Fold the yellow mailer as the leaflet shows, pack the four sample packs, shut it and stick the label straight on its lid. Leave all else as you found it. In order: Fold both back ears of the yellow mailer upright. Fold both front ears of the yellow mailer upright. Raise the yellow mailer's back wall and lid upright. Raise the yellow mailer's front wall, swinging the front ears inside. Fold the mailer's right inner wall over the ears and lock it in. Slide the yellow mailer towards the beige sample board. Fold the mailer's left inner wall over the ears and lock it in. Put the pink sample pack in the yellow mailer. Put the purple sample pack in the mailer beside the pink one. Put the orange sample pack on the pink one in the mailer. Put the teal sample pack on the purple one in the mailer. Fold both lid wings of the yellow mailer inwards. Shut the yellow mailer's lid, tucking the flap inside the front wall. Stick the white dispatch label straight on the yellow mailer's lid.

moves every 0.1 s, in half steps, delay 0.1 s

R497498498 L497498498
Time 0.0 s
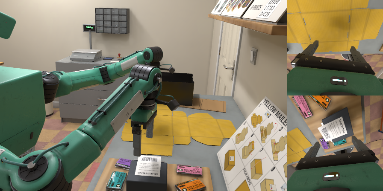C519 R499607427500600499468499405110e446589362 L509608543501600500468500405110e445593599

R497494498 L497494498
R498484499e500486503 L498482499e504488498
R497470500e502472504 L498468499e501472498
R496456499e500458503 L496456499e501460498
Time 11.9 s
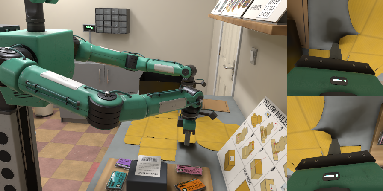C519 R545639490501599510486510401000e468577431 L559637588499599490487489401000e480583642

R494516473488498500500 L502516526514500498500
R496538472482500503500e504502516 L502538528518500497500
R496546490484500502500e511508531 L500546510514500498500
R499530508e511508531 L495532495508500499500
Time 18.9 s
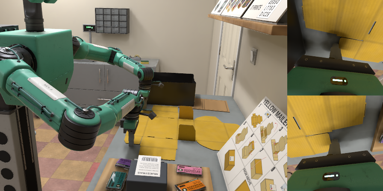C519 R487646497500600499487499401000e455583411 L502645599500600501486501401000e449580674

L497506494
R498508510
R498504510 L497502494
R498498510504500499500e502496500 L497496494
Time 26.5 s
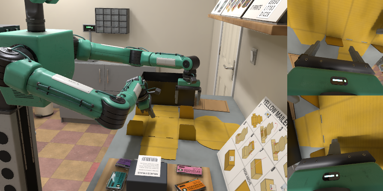C519 R513640560543586526494531405000e471589455 L558622571499600500401499514100e487573632

hold
hold
hold
R500498498 L498498498
R500498498 L498498498
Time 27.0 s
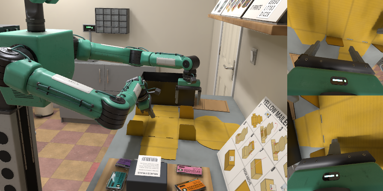C519 R513640560544586526494531405000e471589455 L558622571500600500401500514100e487573632

hold
hold
R500518502500502498500e499506506 L498526500
R503538506e496516513 L500554502
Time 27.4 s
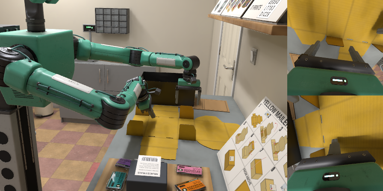C519 R514640560544586526494531405000e471589455 L558622571500600500401500514100e487573632

R501540506e494520511 L501568504
R500526502e495514505 L497558505
R498524500 L484536502
L474510504500502500500
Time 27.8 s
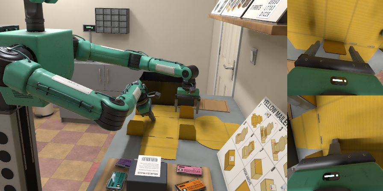C519 R514645561545585526494532405000e471591457 L557636571500600500401500514100e486579631

L470482505501502504500
L470462505501500508500
L464456506502500512500
L457458507502500516488e501480508
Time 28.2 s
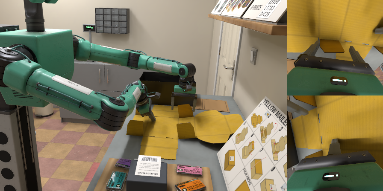C519 R514645561545585526494532405000e471591456 L553631572498600500401498515102e485578635

L453464507503500518500
L451474508503500520491
L449484508503500520500
L447496508503500518497
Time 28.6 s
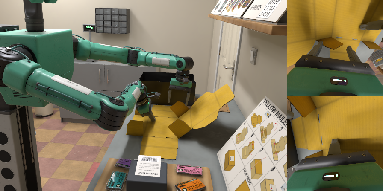C519 R514645561545585526494532405000e471591456 L544623573489599502402489514083e484574638

L447504508502500516500
L449512508502500516500
L455520507502500514500
L462524506502500512500
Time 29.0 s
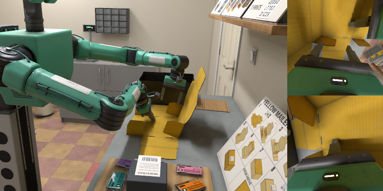C519 R514645561546585526494532405000e470591457 L533621575482598503403482514080e481575642

L471524507
R498516498498502502510 L479522505
R490484487493504497507 L488520504
R479446471486506490511
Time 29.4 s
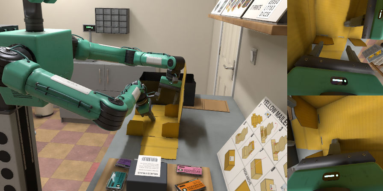C519 R514644562546585525494532405006e470591457 L530622576481598503403481514079e480576644

R470426450481506485500e515448477
R462424437481506479509
R458434426480508477500
R456444422480508475509
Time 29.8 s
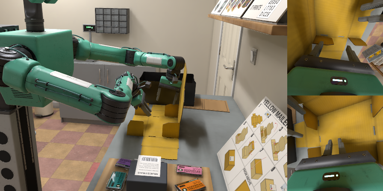C519 R507630550558581512493520402020e473583452 L530622576481598503403481514079e480576645

R453450418480508475500e502458463
R450456415480510473508e501460467
R452472412480510473500e497474470
R452488414481508471503e495484468
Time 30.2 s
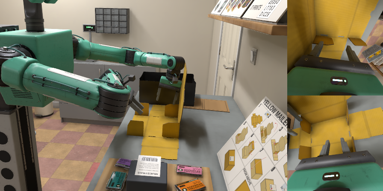C519 R497620533573569498489508401037e473575444 L529622576481598503403481514079e480576645

R461510429483506470500
R474528447487506468500
R486548472491504465500
R495560493493502465500e502538536
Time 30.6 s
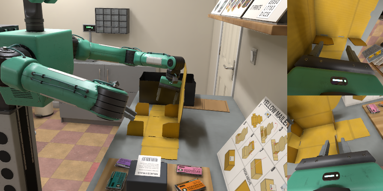C519 R490624520586549488486501401040e472575440 L529622576481598503403481514079e480576645

R498566500495502466500e501542546
R498562500495500468500e498542543
R498538498497500480500
hold
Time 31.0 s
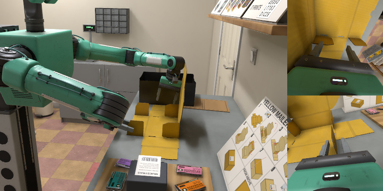C519 R489637520595527487486500401040e472584449 L529622576481598503403481514079e480576645

R500500500500500500500
R500500500500500500460
hold
hold
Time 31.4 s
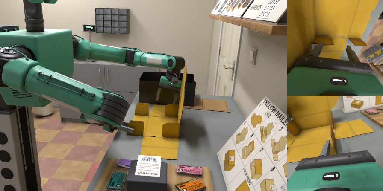C519 R489637519596525486486500401012e472585450 L529622576481598503403481514079e480576645

hold
R500500498
hold
hold
R506496497500502514500
